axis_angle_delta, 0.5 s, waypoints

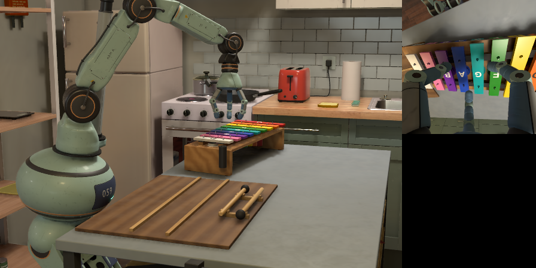R 419 245 162, 2 -16 -99, 73 68 -9, 76, tips 0 -45 146, 40 23 146, -40 23 146. Base. Camera 987 -1745 483, -31 93 -19, 95 32 -1

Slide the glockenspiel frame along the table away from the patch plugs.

position: -4.6 0.1 0.2; rotation: -0.43 -0.20 0.88 21.0; gripper: 9.8; thumb: 0.0 -1.2 0.0; index: 0.9 0.6 0.0; middle: -1.0 0.6 0.0
base: 0.0 0.0 0.0
